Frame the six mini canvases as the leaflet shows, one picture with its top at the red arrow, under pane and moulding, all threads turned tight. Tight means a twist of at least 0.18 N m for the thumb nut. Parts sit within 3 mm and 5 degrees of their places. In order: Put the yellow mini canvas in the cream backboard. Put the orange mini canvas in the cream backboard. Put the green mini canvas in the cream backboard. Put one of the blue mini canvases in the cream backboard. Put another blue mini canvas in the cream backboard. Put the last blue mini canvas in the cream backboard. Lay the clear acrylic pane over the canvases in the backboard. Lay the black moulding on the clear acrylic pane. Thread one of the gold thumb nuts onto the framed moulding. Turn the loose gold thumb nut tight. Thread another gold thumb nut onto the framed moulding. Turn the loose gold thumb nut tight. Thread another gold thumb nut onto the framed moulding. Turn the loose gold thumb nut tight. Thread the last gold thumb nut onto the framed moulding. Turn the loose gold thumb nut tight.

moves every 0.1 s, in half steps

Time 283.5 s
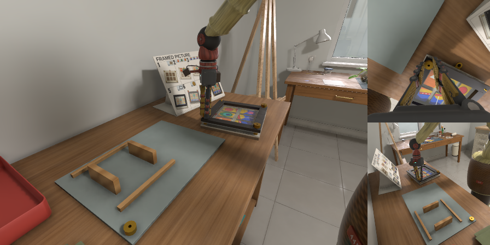C527 R522577429500600500507500600023e579447365

R499500497500576500509
hold
R499500497500504500500
R499500497500500500500
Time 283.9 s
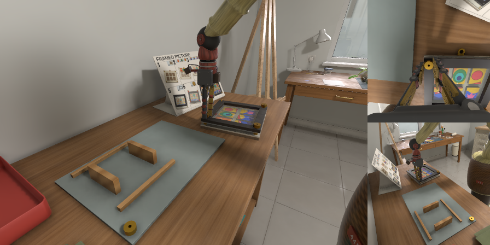C527 R522577429500600500540500592025e579447365

hold
hold
hold
hold
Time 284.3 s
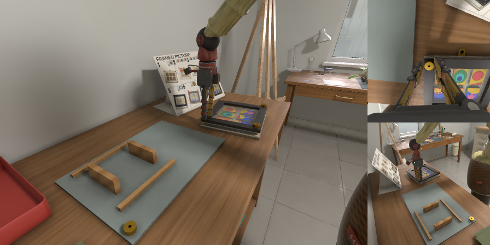C527 R522578429500600500540500592032e579447365

hold
R501494498500450500500
R501494498500400500500
R501494498500374500500
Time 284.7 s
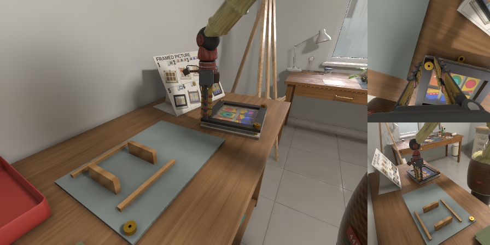C527 R522577429500600500508500600032e579447365

R502496497499372502500
R502496497499372502500
R501496498500372500500
R501496498500372500500
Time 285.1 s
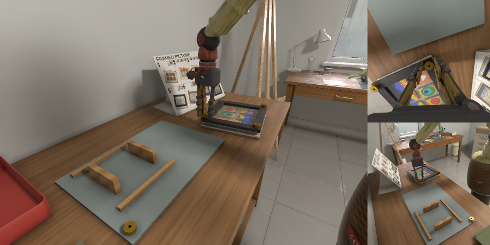C527 R522577429500600500427500568032e579447365

R501496498500372500500
R504496498499374502500
R502496497499374502500
R502496497500372500500
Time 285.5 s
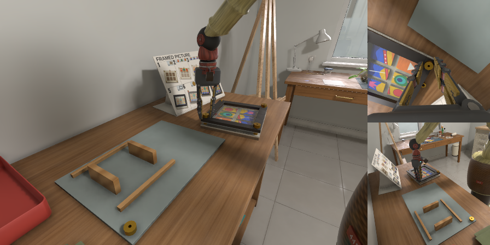C527 R522577429500600500401500486032e579447365

R501496498500372500500
R501496498500372500500
R501496498500372500500
R502496497500372500500
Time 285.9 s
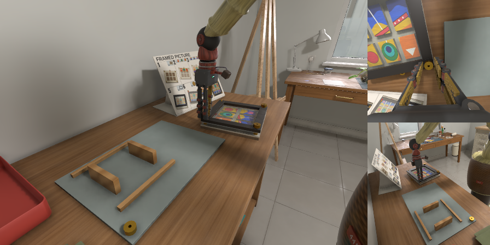C527 R522577429500600500450500413032e579447365

R502496497500372500500
R501496498499372502500
R501496498499374502500
R501496498500374500500
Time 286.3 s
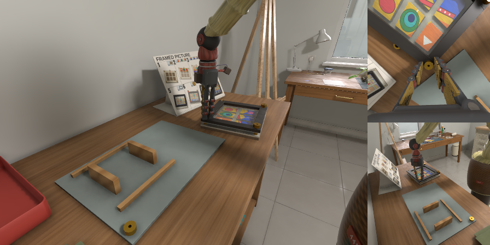C527 R522577429500600500536500407032e579447365

R502496497500372500500
R501496496500372500500
R502496497499372502500
R501496498499372502500
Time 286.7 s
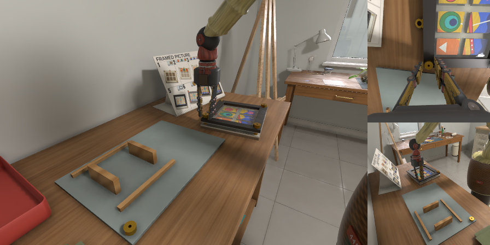C527 R522577429500600500596500471032e579447365

R501496498499380502488
R501496498500422500500
hold
Re500512500
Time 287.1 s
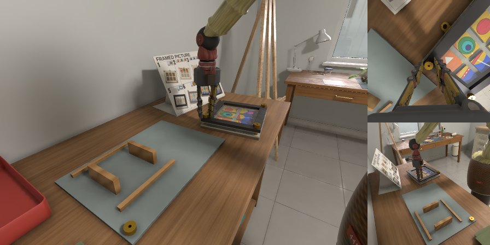C527 R522577429500600500596500527032e579447365

hold
hold
hold
hold
R502496497500500500495
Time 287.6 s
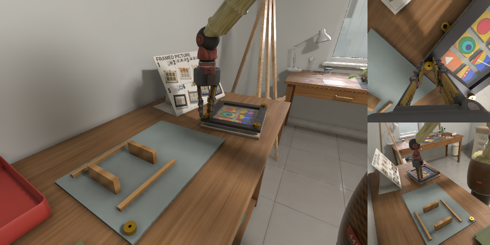C527 R522577429500600500596500527023e579448365

hold
hold
hold
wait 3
R502496497502548501500
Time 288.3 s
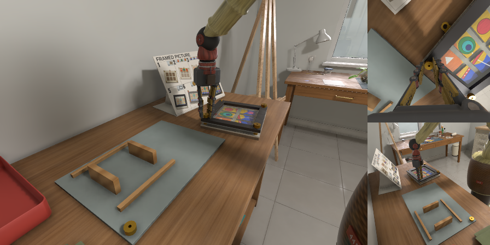C527 R522577429500600500596500526023e579448365

R502496497502598501500
R502496497500626500500
R502496497500628500500
R502496497500628500500
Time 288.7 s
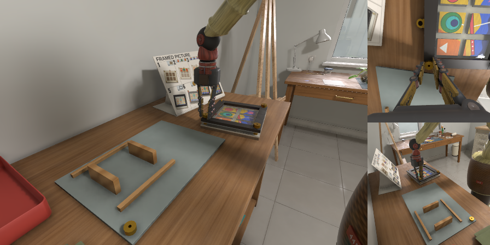C527 R522577429500600500588500452023e579447365

R502496497500628500500
R502496497500628500500
R502496497499628497500
R502496497499628497500
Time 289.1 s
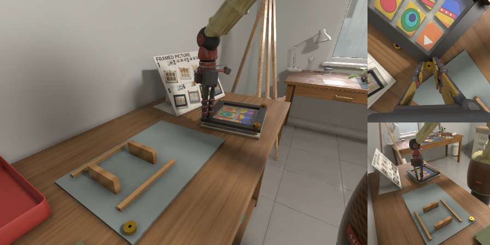C527 R522577429500600500517500401023e579447365

R502496497500628500500
R502496497502628501500
R501496496500628500500
R501496496500628500500
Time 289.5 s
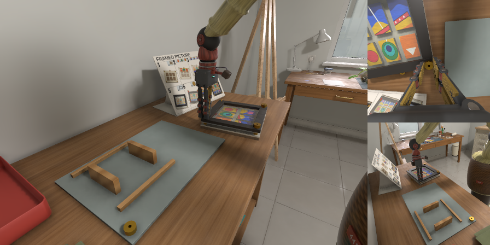C527 R522577429500600500433500426023e579447365

R501496496501628498500
R501496496501626498500
R501496496500626500500
R501496496500628500500
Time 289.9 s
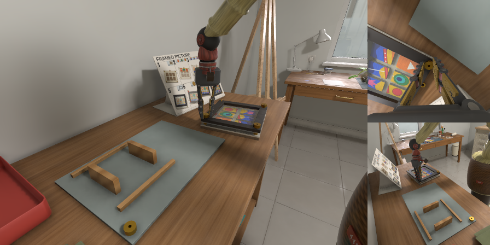C527 R522577429500600500400500506023e579447365

R501496496500628500500
R499496497500628500500
R499496497501628498500
R499496497501628498500
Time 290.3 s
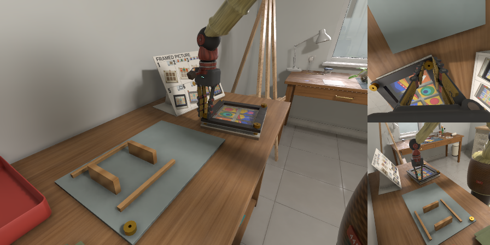C527 R522578429500600500442500582023e579447365

R499496497501628498500
R499496497500628500500
R501496498502620501510
R501496498502578501509
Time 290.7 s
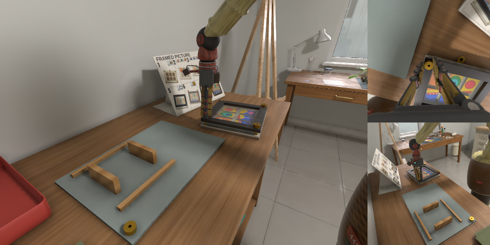C527 R522578429500600500527500596023e579447365

R501496498500532500500
hold
hold
hold
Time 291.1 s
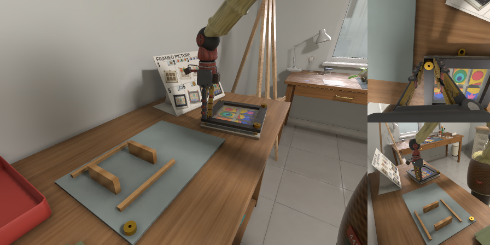C527 R522578429500600499540500592032e579448365

hold
hold
hold
R502496497500450500500
R502496497500400500500
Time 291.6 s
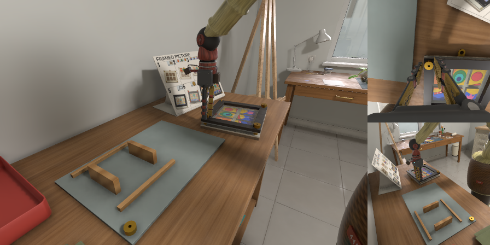C527 R522578429500600499530500596032e579447365

R501496496500374500500
R499496497499372502500
R501496498499372502500
R503496499499372502500
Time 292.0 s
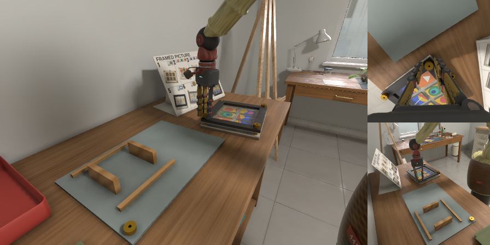C527 R522578429500600500444500583032e579447365

R502496497500372500500
R502496497500372500500
R502496497499374502500
R501496498499374502500
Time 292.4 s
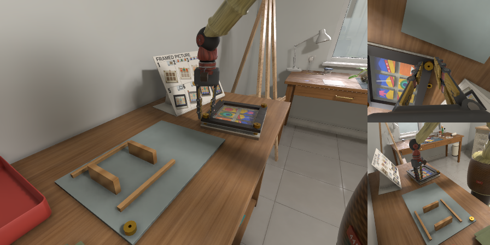C527 R522578429500600500400500508032e579447365

R501496498499372502500
R501496498500372500500
R501496498500372500500
R501496498500372500500
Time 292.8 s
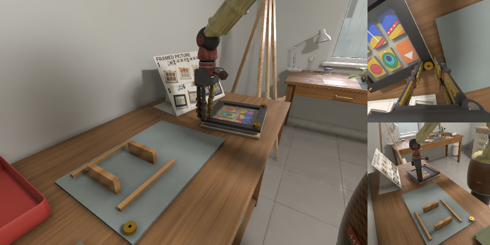C527 R522578429500600500432500427032e579447365

R502496497499372502500
R502496497499372502500
R502496497499374502500
R501496498500374500500
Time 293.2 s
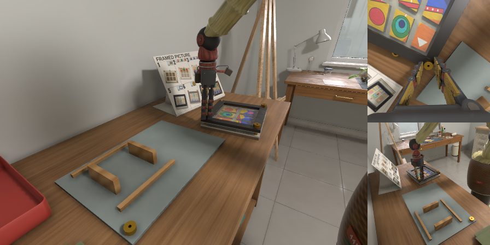C527 R522578429500600499515499401032e579447365

R501498498500372500500
R501498498500372500500
R502496497499372502500
R502494497499372502500
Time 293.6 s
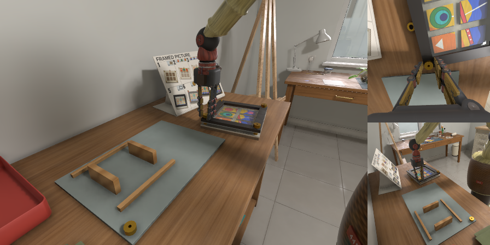C527 R522578429501600500587499450032e579447365

R502496497499372502500
R501496498501382503488
R499496497502422501500
R502496497500468500500
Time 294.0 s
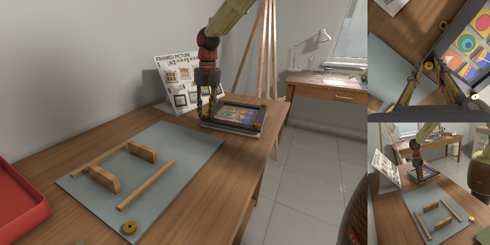C527 R522578429500600500597500525032e579447365

hold
hold
R501496498
hold
